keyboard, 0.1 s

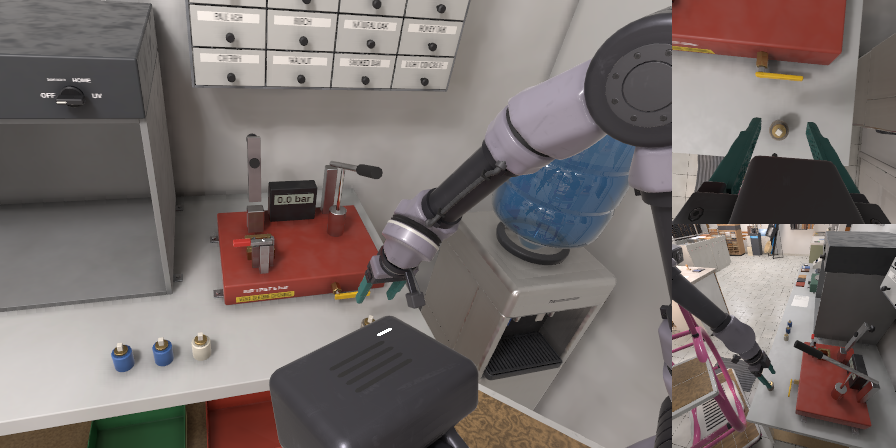R 151 636 647, -9 94 33, 97 0 26, 56. Camera 746, 6 58 81, 99 -11 0

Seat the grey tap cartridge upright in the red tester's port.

-
